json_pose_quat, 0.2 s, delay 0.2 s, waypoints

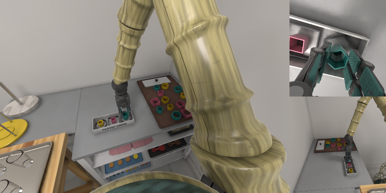R 634 -115 903, -2 0 -100, -10 -99 0, 36. Base. Head -24 41. Camera 127 -34 1479, 69 -31 -66, -41 -91 0
{"arm": {"position": [0.634, -0.115, 0.903], "rotation": [0.001, 0.999, -0.052, -0.010], "gripper": 0.036}, "base": [0.000, 0.000, 0.000], "head": [-0.418, 0.715]}

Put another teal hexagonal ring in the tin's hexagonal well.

{"arm": {"position": [0.634, -0.114, 0.893], "gripper": 0.031}, "head": [-0.408, 0.715]}
